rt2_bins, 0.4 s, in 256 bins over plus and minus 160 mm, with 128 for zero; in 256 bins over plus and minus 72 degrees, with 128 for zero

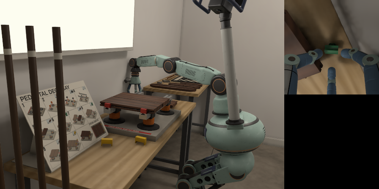R 610 -245 45, -6 11 -99, 50 -86 -13, 43, tips 0 -29 147, 26 15 147, -25 15 147. Base. Camera -100 1584 499, 33 -92 -22, -94 -34 5

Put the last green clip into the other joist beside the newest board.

0 127 129 117 128 128 128 178 128 128 128 128 128 128 128 128 128 128 128 128
